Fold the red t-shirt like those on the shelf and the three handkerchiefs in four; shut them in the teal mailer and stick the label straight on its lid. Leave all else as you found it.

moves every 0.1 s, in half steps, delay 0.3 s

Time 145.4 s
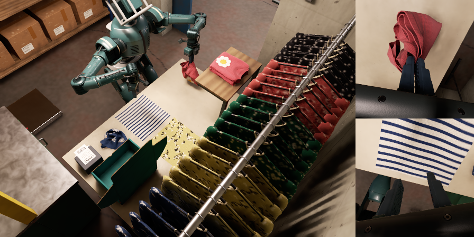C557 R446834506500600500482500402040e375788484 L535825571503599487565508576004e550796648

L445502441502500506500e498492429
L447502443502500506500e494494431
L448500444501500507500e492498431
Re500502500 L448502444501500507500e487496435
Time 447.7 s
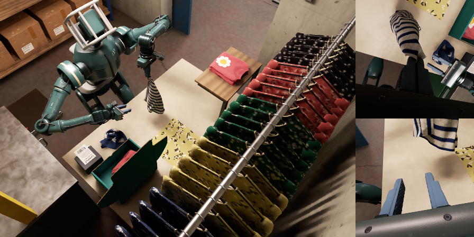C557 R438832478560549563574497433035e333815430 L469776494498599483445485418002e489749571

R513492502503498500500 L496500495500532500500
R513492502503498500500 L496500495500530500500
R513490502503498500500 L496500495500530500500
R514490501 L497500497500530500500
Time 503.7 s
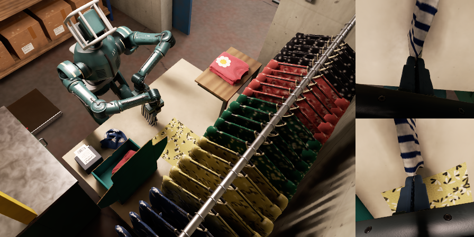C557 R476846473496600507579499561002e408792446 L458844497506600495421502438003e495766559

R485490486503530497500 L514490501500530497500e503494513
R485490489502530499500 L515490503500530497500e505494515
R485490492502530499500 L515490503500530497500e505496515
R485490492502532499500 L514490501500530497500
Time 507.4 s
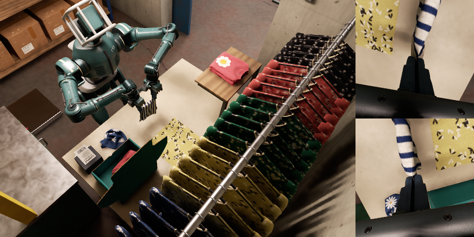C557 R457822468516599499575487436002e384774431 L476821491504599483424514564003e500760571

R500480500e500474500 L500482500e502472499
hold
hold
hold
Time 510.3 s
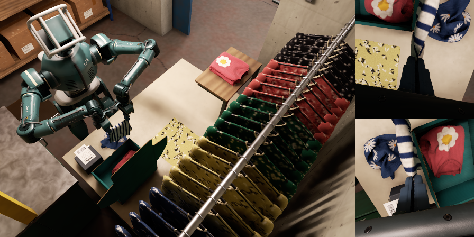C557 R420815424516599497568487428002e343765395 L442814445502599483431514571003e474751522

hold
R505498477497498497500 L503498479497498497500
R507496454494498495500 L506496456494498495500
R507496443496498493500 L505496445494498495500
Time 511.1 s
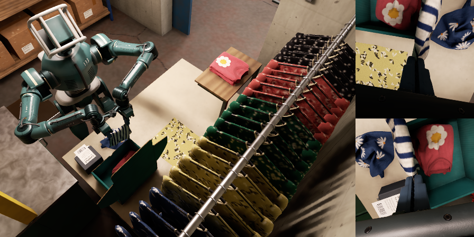C557 R422814413521598494569481430002e339766394 L443813435506598479431519570003e471751515

R508496445493496493500 L508496447493498493500e478496465
R509496446493496493500 L507496449494496495500
R512498449494498492500 L510496449493496493500
R515500449496498493500e496502499 L512500449493498493500
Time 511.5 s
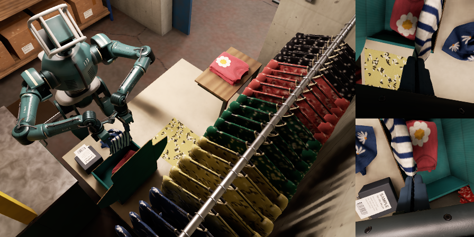C557 R424813401526596489569474433002e336767393 L445812423512596474431526567003e466752507

R515504449494498495500 L514504450494498495500
R517504450494496495500 L514506450494496495500
R518506448493496493500 L515506451493496493500
R518504448494498492500 L515504451494498492500
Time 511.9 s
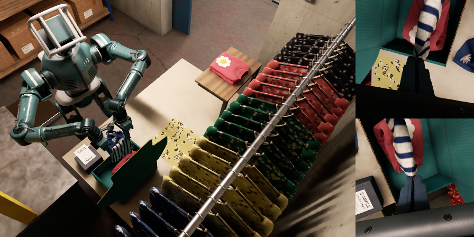C557 R427813390531594486569467436002e335768393 L447812412516594471431532564003e462753500

R517504450496498493500 L515506451494498492500
R518504448494496495500 L515506451493496493500
R519510450494496495500 L517508453494496495500
R526526461496498493500e516510504 L523524461494498495500e476520473
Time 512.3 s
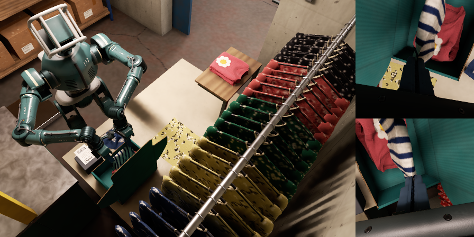C557 R431814378536592483569461439002e336770393 L451813401522592467431539561003e456756492

R530542471497500494500 L526544469496500496500e484528479
R526552478496500496500 L526552478497500497500e490534485
R523554481496500496500 L523554481496500496500
R519554482496502496500 L519554482496500496500
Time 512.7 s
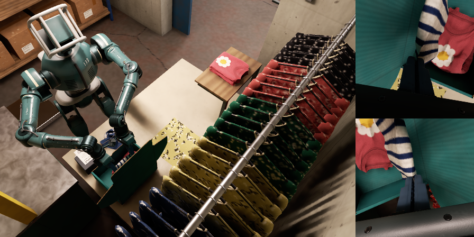C557 R436820369540590480569457442002e340773394 L455819392526590464431543558003e451761487

R518554487 L516554485497500497500
R511550491499500499500 L511548491
R506542497 L506544497499500499500
R496538504 L493540504
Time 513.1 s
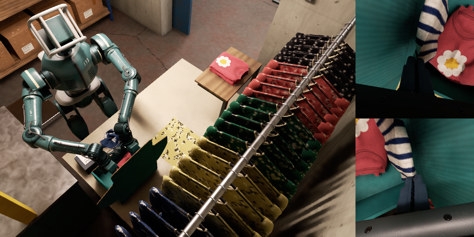C557 R440832366542588478567454442002e345779395 L460831389528588462432546557003e449770484

R486538512 L485538513
R478536518 L479536519e510502507
R474534522e469510493 L474534522e512494505
R470532524e469504493 L471532525e512498508
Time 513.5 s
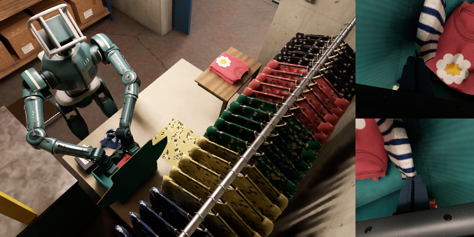C557 R439841366542588478567453443002e344784395 L459840389529588462433547557003e449774484

R471530525 L471532525
R471534525500500497500 L470532527500500500500
R470532524498500496500 L470532527500500497500
R468530525 L470530527
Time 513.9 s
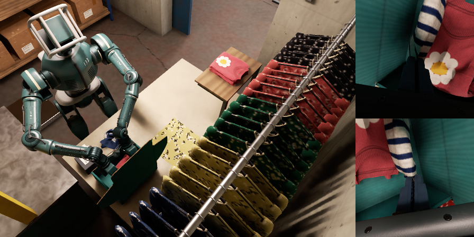C557 R433848372542588477567453443002e337786394 L453847395529588461433547557003e451774485

R470528527 L470528527499500499500
R473526524499500499500 L471524525
R475522521497500497500 L474522522499500499500
R477520519 L477520519e500500500
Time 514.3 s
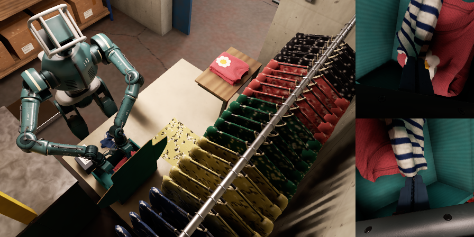C557 R426855378544587477566451443002e330789393 L446854400530587461434549557003e453775487

R481516515 L482516516e497498497
R489510509 L489508509
hold
hold
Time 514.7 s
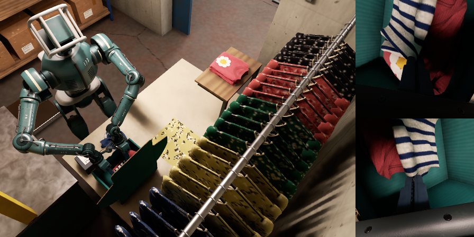C557 R421859382545586476566450444002e325791393 L441858405531586460434550556003e453775487

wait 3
R501498501 L500500500499500499500
L501500501
hold
hold
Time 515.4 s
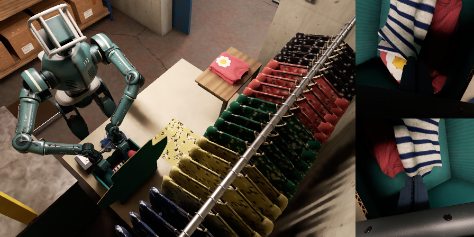C557 R421860382545586476566450444002e325791393 L441858405531586460434550556003e453775487

hold
R500506500 L499504499
R500512500500502500511 L500508497500500500510
R501508499 L503506497
R504500496500500500512 L503500497500500500512
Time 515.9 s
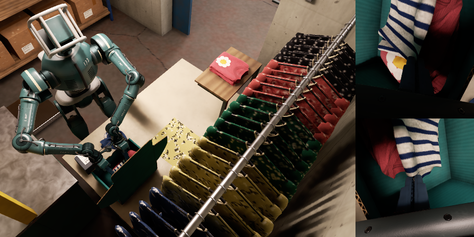C557 R421860382545586476566450444002e325791393 L441858405531586460434550556003e453775487

R506496497 L503496497
R504496498 L504496496
hold
R501500499
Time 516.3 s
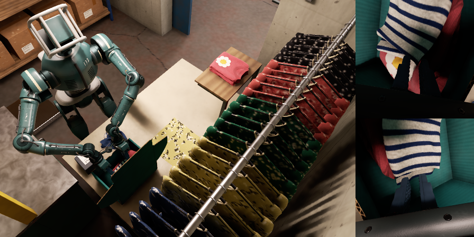C557 R422861382545586476566450443016e326791393 L441859405531586460434550556016e453776487

hold
R499498501 L499498501
R494490503 L497490506
R490480505 L495480509
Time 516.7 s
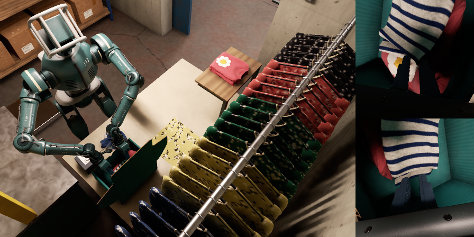C557 R422861381545586476566450443016e326791393 L442859404531586460434550556016e453776486

R486474506 L492476512
R485474508 L489474515
R483470509 L488468513
R481464509e481478496 L488464516
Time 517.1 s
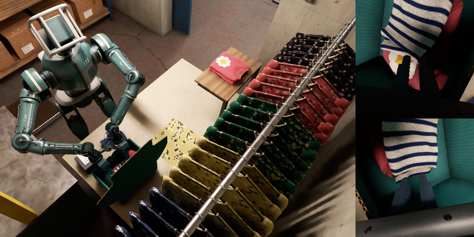C557 R420857382545586476566450443016e323790393 L440855406531586460434550556016e454773488

R478458512e479476497 L487458520
R476458514499500501500e476478497 L484458520e506462511
R486472509e484488499 L489472512
Re497496500
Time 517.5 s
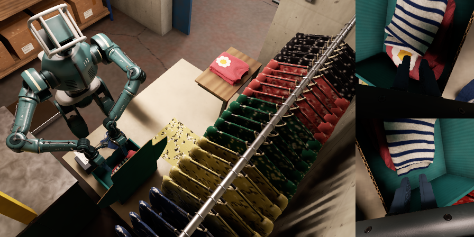C557 R416849385545586476566450443016e319786392 L438847410531586460434550556016e456767490

hold
L500502500
R497496503500500500514 L497496503501500501514
R488480516506500505500 L488478519506502508500
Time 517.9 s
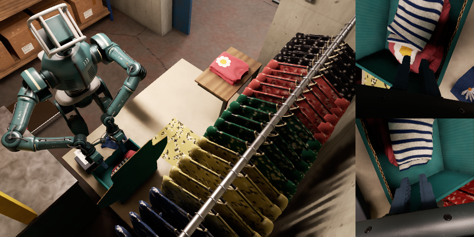C557 R414845386544586475566450444016e317784392 L436844411531586460434550556016e456764490

R477460531512500514500 L481460535509502517500
R472452536515498516500 L479452543511502518500
R472454539515498516510 L478456545512502519510
R472476542515500516500 L481476550511502521500
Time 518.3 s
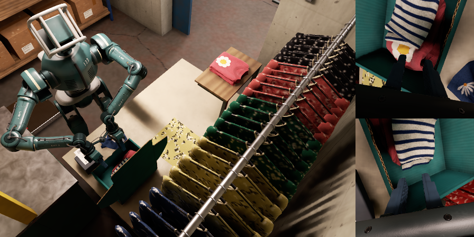C557 R412841389540589479568456442030e316781392 L434839415525589463432544558030e459761494

R475498548515500516500 L485498560511502521500
R476512552515500516500 L488510566511502521500
R475516550515500519500e514494500 L490514567511500521500e531506546
R473516549515500519500 L488516568511500521500
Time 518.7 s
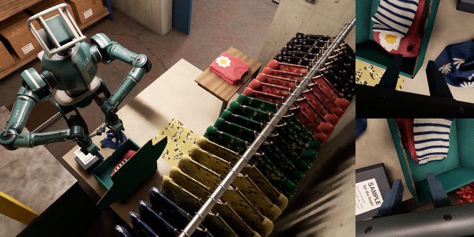C557 R406835399529595490573471438040e316778391 L430834427511595470427528562040e465759502

R475516550515500516500 L490518567511502521500
R478528550512500514500 L489528558509502519500
R483540547509500514500 L488538551506500517500
R485548546508500512500 L487546546503500514500
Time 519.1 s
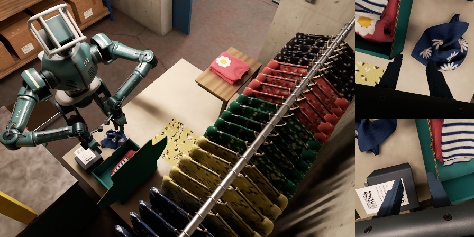C557 R400838410516599500575488435040e319778391 L427837441495597477425512565040e472761513

R485546543506500511500 L489544539502500513500
R490528526 L494528524502500510500
R497508509 L497510509
hold
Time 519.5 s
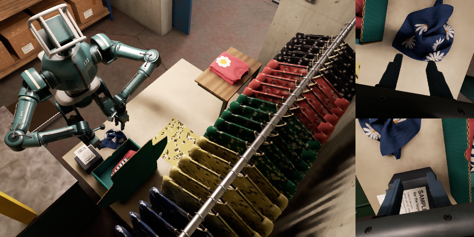C557 R396848420507600506576499435040e323782392 L425846452484597480424501565040e476768520

hold
R502514513 L516496515494500503495e510494531
R504528525499500501500 L529492533488500508500
R504534534497500503500 L534490540485500510500
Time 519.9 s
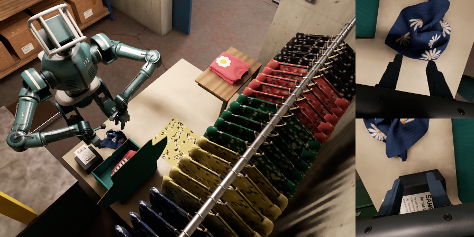C557 R396849421506600506576500435040e323783392 L424847453482597481424499565040e477769521

R504534534497500503500 L534492540486500512500
R502534530497500503500 L532490538486500512500
R501532525497500503500e526510505 L531488537485500513500
R502530524497500503500 L531486537482500516500
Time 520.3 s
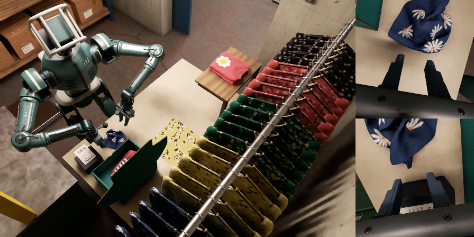C557 R397856428504600505576500435040e328787392 L432846461476593471424500565035e481770538

R504528520496500504500 L530484536479500519500
R502528518496500504500 L530480536479502519500
R501526517494500503500 L527482533481502518500
R499516510 L518488519488500510500
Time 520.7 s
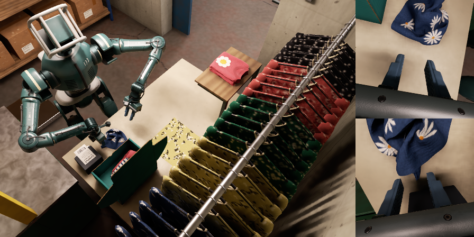C557 R397863433502600502576500435040e334789394 L439842469465584459424500565035e481774560

L506496505
hold
R500500500
hold
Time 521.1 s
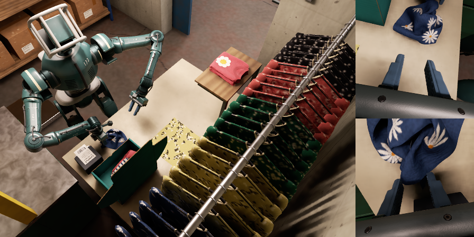C557 R397866435500600500576500435040e337792395 L443840473458577451424500565035e478776572

hold
R501512501
R503524506501500501500
R502528504
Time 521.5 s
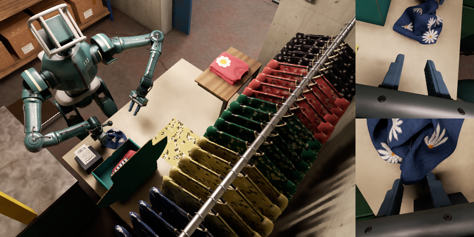C557 R397866435500600500576500435040e337792395 L443840473458577452424500565035e478776571

R500526503
R500522500 L500500500
R500516500500500500497
R500508500500500500508
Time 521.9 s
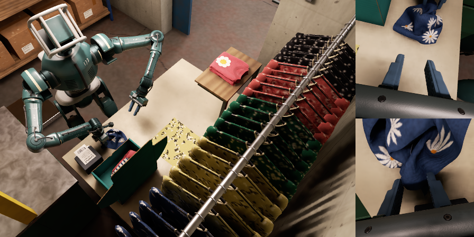C557 R397872436499600501576501435040e338795396 L443840473458577452424500565035e478776571

hold
hold
hold
hold
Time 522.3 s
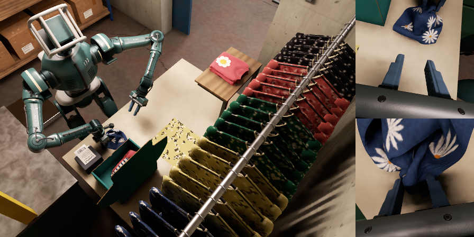C557 R397874436500600501576501435038e338796396 L443840473458577452424500565035e478776571

R500502500
R501504499499500499500
R501504499
R500504500
R500506500
R500506500
R500504500
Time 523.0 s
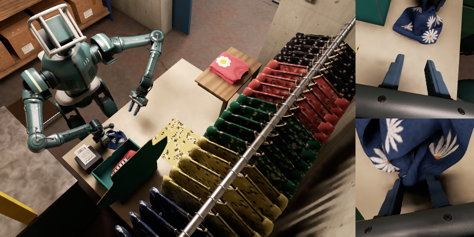C557 R398874436500600500576500435038e338796396 L443840473458577452424500565035e478776571

R500504500
R500506500
R499506501
R499506501
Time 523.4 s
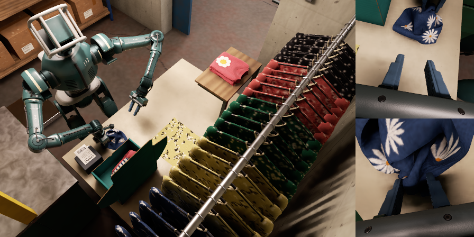C557 R398876436500600500576500435038e338797396 L443840473458577452424500565035e478776571

hold
R500506500500500500494
R503506497
R504504496501500501490
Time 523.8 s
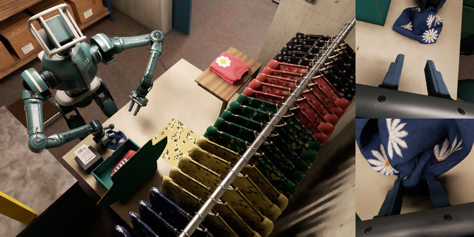C557 R398876436500600500576499435038e338797397 L443840473459577452424500565035e478776571

R504504496
R503506497500500500496
R504506496500500500500
R504504496501500501494
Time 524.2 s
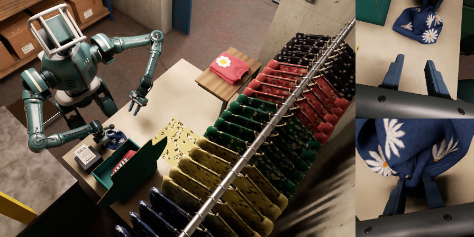C557 R398876435501600500576499435025e339797397 L443840473459577452424500565035e478776571

R507504493
R505506494500500500495
R505506494
R504504496500500500495
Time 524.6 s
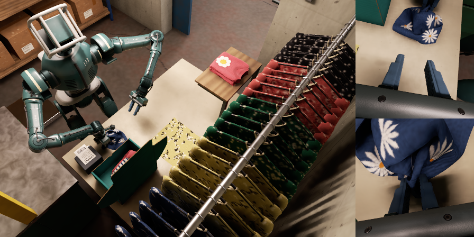C557 R399876434501600500576500435015e339797397 L443840473458577452424500565035e478776571

R505504494500500500495
R506504497
hold
hold
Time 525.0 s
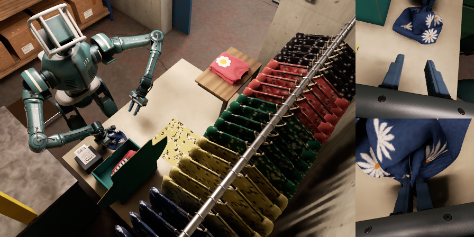C557 R401876433501600500576499435004e339797397 L443840473459577452424500565035e478776571

hold
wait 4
R500488500500500503500
R500470500
R504460501
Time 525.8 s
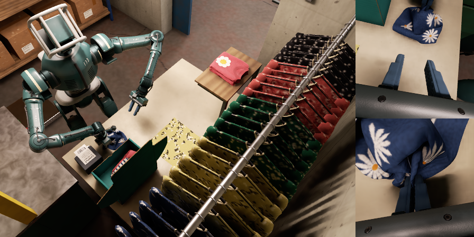C557 R401876433501600500576499435004e340797397 L443840473459577452424500565035e478776571

R503458503
R504458507
R506460505
R506462508
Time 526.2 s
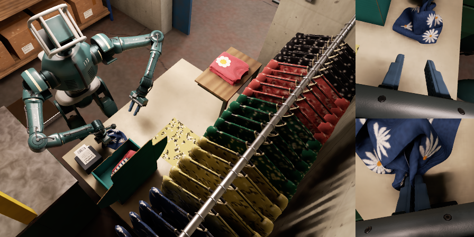C557 R402868433500600500576500435003e340793396 L443840473458577452424500565035e478776571

R507460507
R506460508
R506464505
R504478504
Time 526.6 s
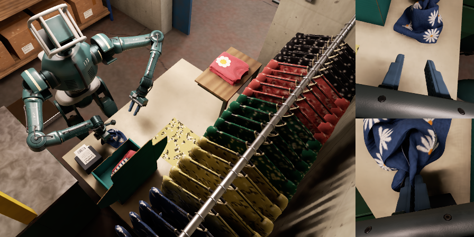C557 R403860435500600500576500435003e341790395 L443840473458577452424500565035e478776571

hold
hold
hold
hold
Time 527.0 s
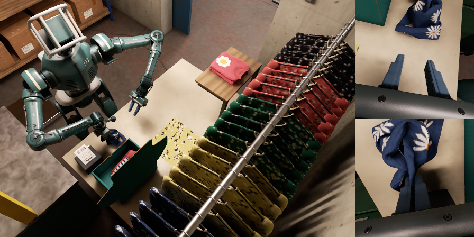C557 R404854436500600500576500435003e342787395 L443840473458577452424500565035e478776571

hold
R504474504 L501492499496500502500
R512448508501502499500 L506484497492502503500
R515436511503502497500e511466500 L506480497492502503500
R513438509503502497500e507466498 L506480497493502504500
R514438508503502497500e510468501 L504480496493502504500
R516438509504502498500 L504482496493500504500
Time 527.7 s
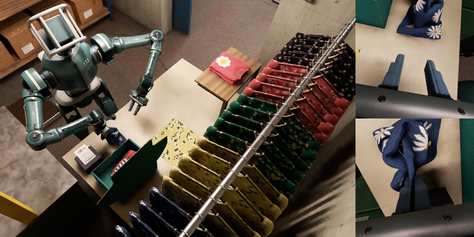C557 R406847437501600501575500434003e344783395 L443837473457574449425502566035e477776573

R514438508504502498500 L506482497493500504500
R514440505503504497500 L506482497493502504500
R513440504 L504484496493502504500
R514438502501502499500 L503484497494502503500
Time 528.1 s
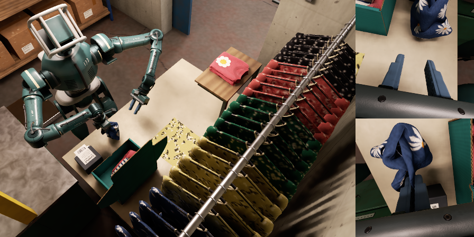C557 R409833439503600503574500433003e346776395 L444833472454570446425503566035e476777575

R514438502504504498500 L503484497493502502500
R513438501 L504484496493502502500
R514438502503502497500 L506484497494500503500
R514438502503502497500 L506486497494500503500
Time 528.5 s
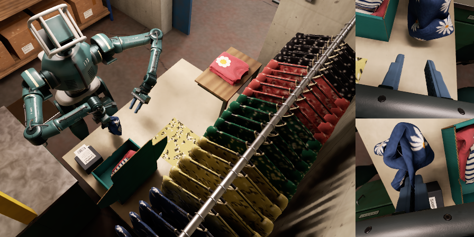C557 R412820439504600505573500431003e348770396 L445829471452566443426504567035e476777577

R514438502501504499500e509464508 L503486497494502503500
R513438501501504499500e507460510 L503484497496502504500
R510438501503502500500 L503484497496504507500
R507438501503502500500 L504484496496506507500
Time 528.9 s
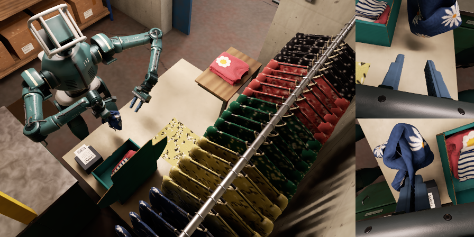C557 R416806440506600507571501430003e350764398 L446826471450563440426506568035e475777578

R507438501 L504484496497506506500
R507438501501502499500 L503484497499504507500
R507438501501502499500 L504484496499504507500
R506438503501502499500e502456515 L504484496497506506500
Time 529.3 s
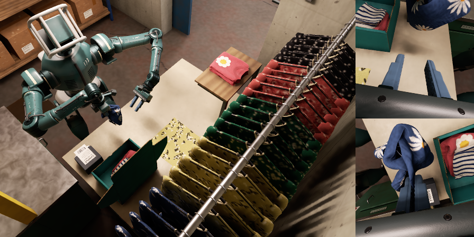C557 R418792440507599508569501428003e352757400 L447823470445558440429504570035e476777577

R507438501501502499500e496446519 L506484497496506507500
R507442501501502499500e499456518 L504486498497504509500
R504464501 L501492499499502504500
hold
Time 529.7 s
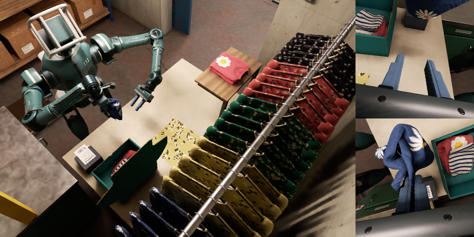C557 R420778440508599509568501427003e352747404 L448819469440555442431502573035e476777576

R500500500
L500498500
hold
hold
